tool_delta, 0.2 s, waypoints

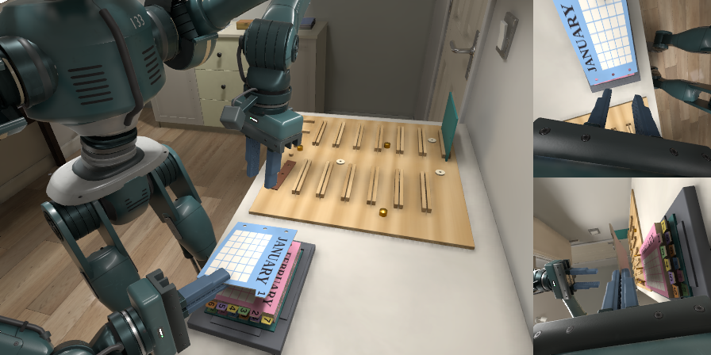R -92 418 356, 76 6 65, 1 99 -10, 2. L -27 334 502, -12 99 0, -69 -9 72, 32. Base. Camera 521, -3 56 83, 100 6 0

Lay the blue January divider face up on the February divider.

R503509496499500504498 L519492530509492506500 B500500500
